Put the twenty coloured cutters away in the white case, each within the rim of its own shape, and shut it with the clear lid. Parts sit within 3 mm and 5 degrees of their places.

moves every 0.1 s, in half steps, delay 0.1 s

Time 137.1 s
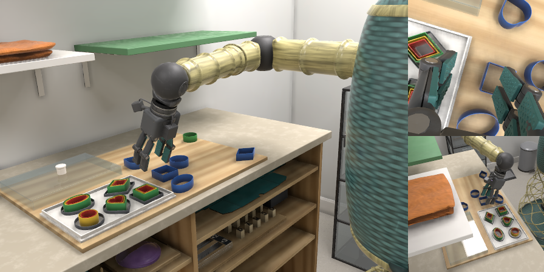C518 R458593504471591528569500572061e545539586

R522500600
R522498600e580502548
R523498601
R523502601e580504539
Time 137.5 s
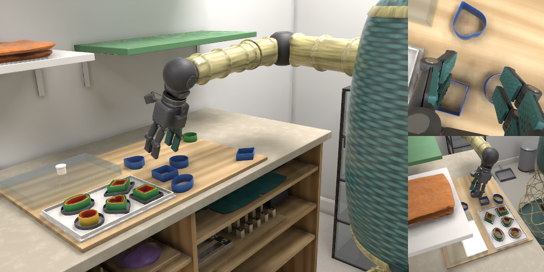C518 R463593526471591528570500571061e562538597

R521500602e580502534
R522500600500502500500e577504529
R520498601e572502525
R521500602e574498524
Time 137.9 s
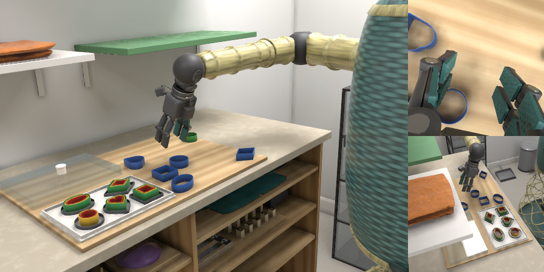C518 R468593548471591528570500571061e580539605

R522500600e571500519
R522498600e569498518
R521500602e567498514
R523500601502502499500e560504511
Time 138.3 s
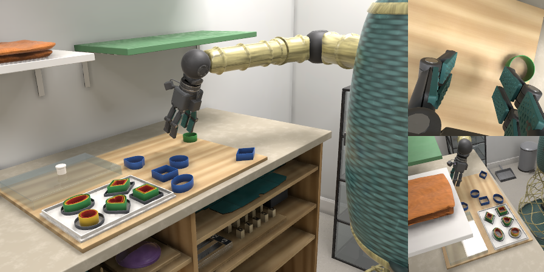C518 R473593573471591528571500571061e599539610

R519504587
R513518563
R506520537
R503510514
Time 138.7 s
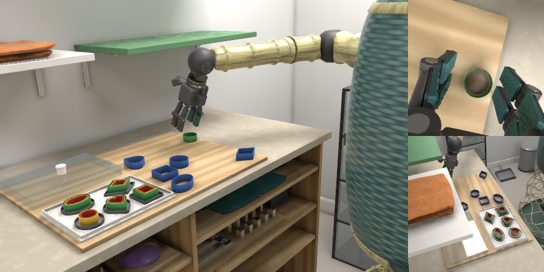C518 R476595589472592529571500570061e606539611

R501500502
hold
hold
R501514497
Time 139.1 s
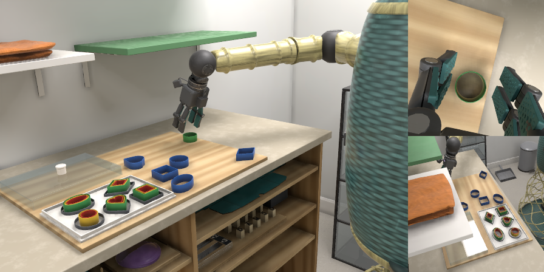C518 R477596591472591529571500570061e607539611

R501526497
R502528499
R500522500
Re503512501
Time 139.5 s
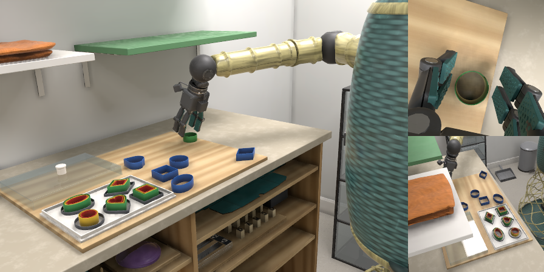C518 R477600591472591529571500570061e607540611

R499502498
hold
hold
R501500497500500500485
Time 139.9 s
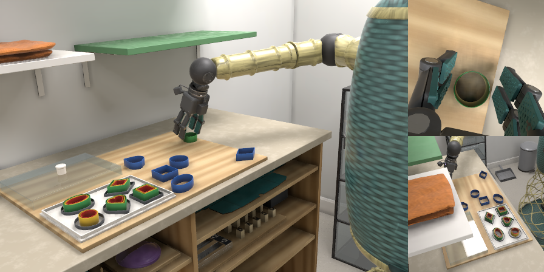C518 R477602591472591529571500570061e607542611

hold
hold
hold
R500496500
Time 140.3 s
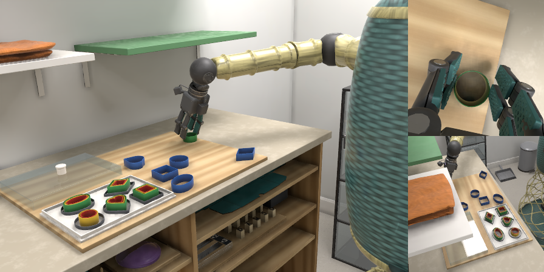C518 R477602591472591529571500570049e607542611

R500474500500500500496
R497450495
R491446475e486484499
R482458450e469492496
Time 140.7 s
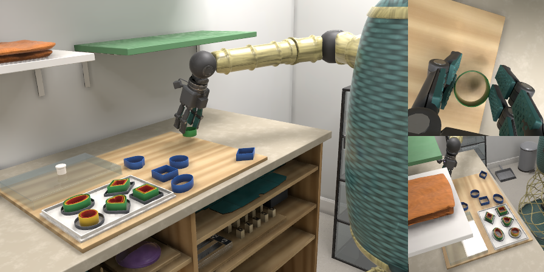C518 R477595590471591529571500570050e607539611

R472480427e451494492
R464494408e435496489
R465500401
R465498401e424498482
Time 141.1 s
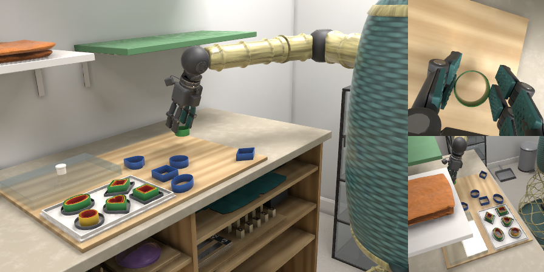C518 R471591574472591529571500570049e597538609

R465500401e422500478
R462500400e418500474
R462498400e419496471
R462498400
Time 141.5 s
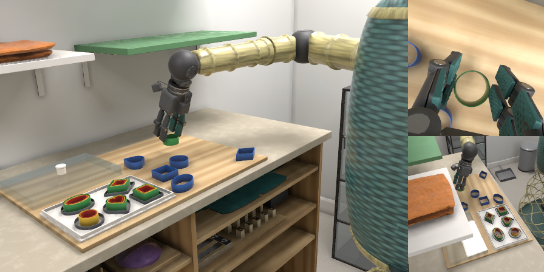C518 R463591552472591529571500570049e580537605

R465500401
R465500401e417508459
R463500402e421516458
R464500403e420506452
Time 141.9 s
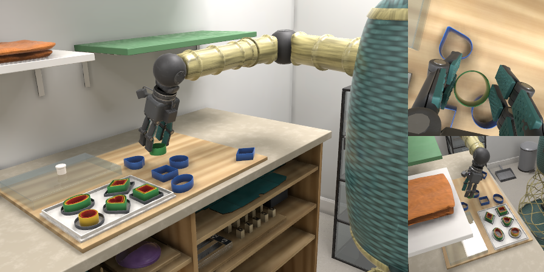C518 R455591531472592529571500570049e562536596

R462498400
R465498401501500502500
R465498401
R465500401e427520439
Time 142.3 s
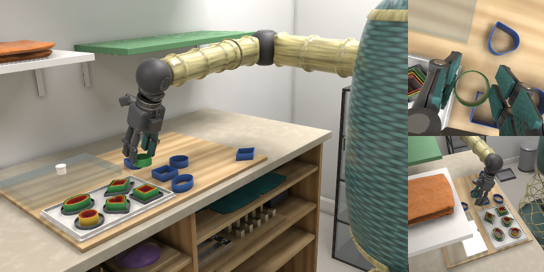C518 R447591509472591530571500570049e544535585

R463500402e427530435
R463502402
R465500401e434498427
R466500398e437504425
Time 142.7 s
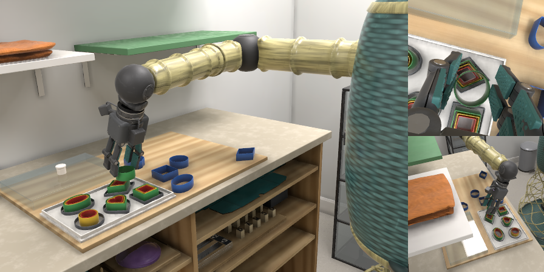C518 R439591488472591529571500570049e528537570

R463500402e441506423
R463496402e444502421
R464498399e446500416
R465502405e450504416
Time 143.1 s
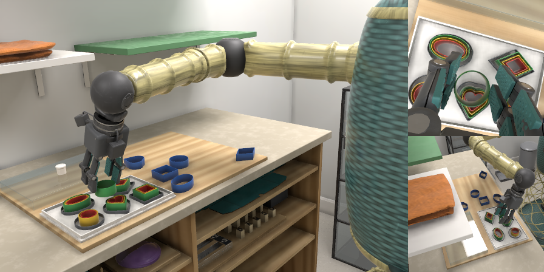C518 R431591467472591529571500570049e514537553

R474508426e463510436
R483514448
R491512475
hold
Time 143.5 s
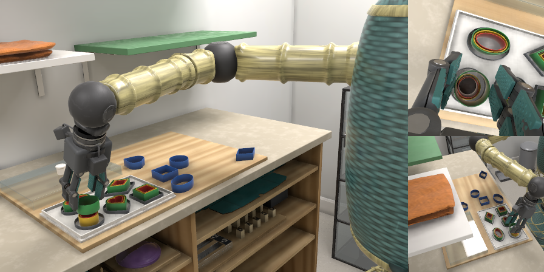C518 R426593452472591529571500570049e506538538

hold
hold
hold
hold
R501502497
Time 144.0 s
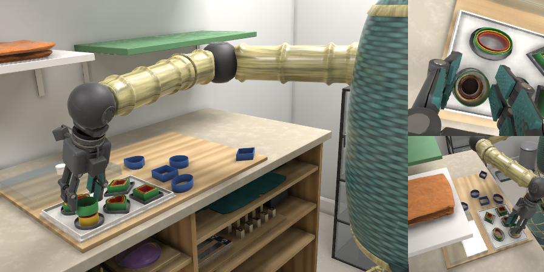C518 R426593452471591529571500570049e506538537

R503506496
R503512496
R502518499
R500522500e500516500
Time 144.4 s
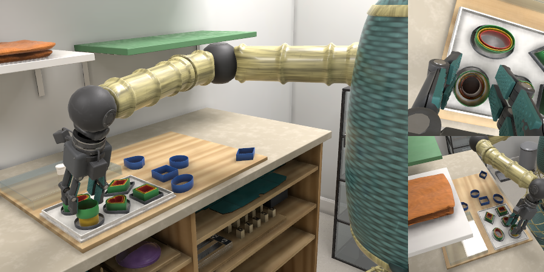C518 R426595451471591529571500570049e505539537

R500524500
R500522500
R500512500
R502506499
